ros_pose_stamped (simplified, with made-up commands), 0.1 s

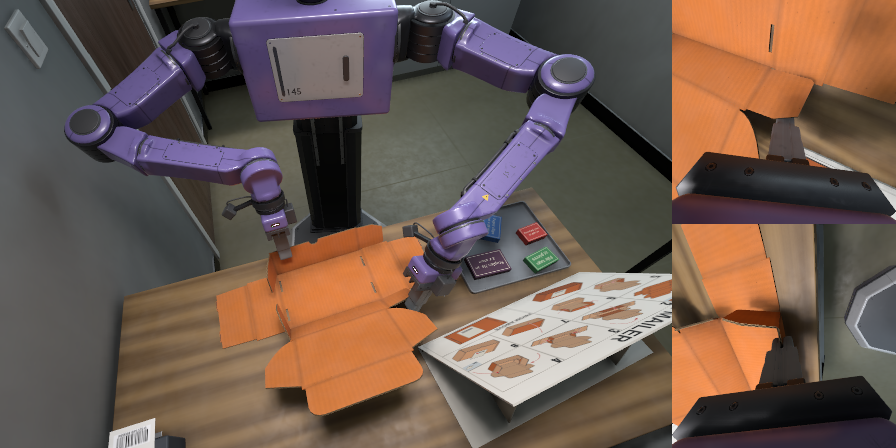R 432 -105 897, 36 10 -93, -90 -25 -37, 2. L 571 171 886, 32 -33 -89, -24 88 -41, 0. Base. Camera 839 37 1579, -57 -2 -82, 3 100 -5
right_pose: {position: {x: 0.4323, y: -0.1049, z: 0.8968}, orientation: {x: -0.783, y: 0.594, z: -0.114, w: 0.149}}
right_gripper: {position: 0.0024}
left_pose: {position: {x: 0.5713, y: 0.1710, z: 0.8863}, orientation: {x: -0.153, y: 0.960, z: -0.191, w: 0.135}}
left_gripper: {position: 0.0000}
base: {forward: 0.0000, left: 0.0000, turn_left: 0.000}

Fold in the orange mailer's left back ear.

right_pose: {position: {x: 0.4314, y: -0.1033, z: 0.8967}, orientation: {x: -0.780, y: 0.597, z: -0.114, w: 0.149}}
right_gripper: {position: 0.0000}
left_pose: {position: {x: 0.5422, y: 0.1536, z: 0.8998}, orientation: {x: -0.152, y: 0.960, z: -0.192, w: 0.134}}
